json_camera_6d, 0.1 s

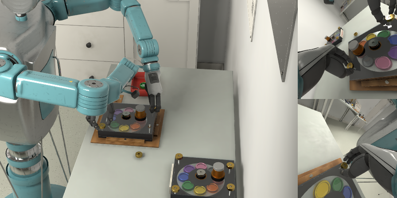R -168 89 1789, 0 83 56, -93 21 -30, 27, tips 15 26 124, 24 68 125, 7 68 125. L 16 30 1876, 2 82 57, -29 -55 79, 16, tips 14 -32 124, 24 -63 125, 7 -62 124. Base. Camera 1150, -1 -82 -57
{"right": {"position": [-0.168, 0.089, 1.789], "rotation": [0.368, 0.524, -0.768, -0.930, 0.210, -0.302], "gripper": 0.027, "thumb": [0.015, 0.026, 0.124], "index": [0.024, 0.068, 0.125], "middle": [0.007, 0.068, 0.125]}, "left": {"position": [0.016, 0.030, 1.876], "rotation": [-0.956, 0.180, -0.231, -0.292, -0.546, 0.785], "gripper": 0.016, "thumb": [0.014, -0.032, 0.124], "index": [0.024, -0.063, 0.125], "middle": [0.007, -0.062, 0.124]}, "base": [0.000, 0.000, 0.000]}

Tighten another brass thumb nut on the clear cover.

{"right": {"position": [-0.169, 0.090, 1.790], "rotation": [0.624, 0.438, -0.647, -0.782, 0.354, -0.513], "gripper": 0.022, "thumb": [0.015, 0.030, 0.123], "index": [0.023, 0.067, 0.125], "middle": [0.007, 0.066, 0.124]}, "left": {"position": [0.014, 0.031, 1.875], "rotation": [-1.000, 0.007, 0.005, 0.000, -0.575, 0.818], "gripper": 0.001, "thumb": [0.017, -0.045, 0.120], "index": [0.023, -0.055, 0.123], "middle": [0.006, -0.057, 0.122]}, "base": [0.000, 0.000, 0.000]}
